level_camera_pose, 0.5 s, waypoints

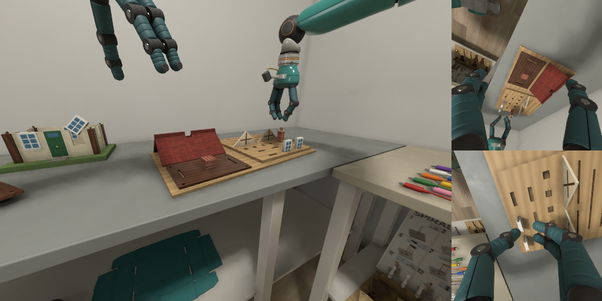R 188 45 519, 0 100 3, -36 -3 93, 19, tips 0 -19 146, 12 18 146, -12 18 147. L -137 -52 263, 14 97 21, -82 0 57, 126, tips 0 75 145, 12 -74 147, -12 -74 147. Base. Head -46 18. Camera 186, 0 31 95, 100 0 0
R547511380500600503464497593019t500500500i500500500m500500500 L466487316514597521418500557126t500500500i500500500m500500500 B500500500 E500500

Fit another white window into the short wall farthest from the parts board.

R554529378498600503446496584019
